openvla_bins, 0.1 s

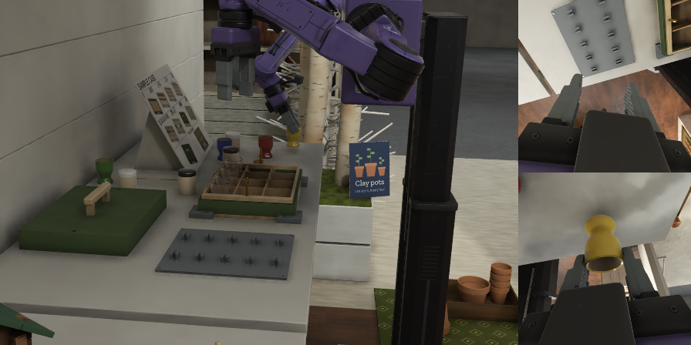R 114 -145 2157, 48 86 19, 12 -28 95, 47. L -45 -156 1301, -2 96 28, 58 -21 78, 57. Base. Camera 533, 2 -96 -28

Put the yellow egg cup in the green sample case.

124 120 113 128 128 128 109 128 128 128 128 128 128 155 128 128 128
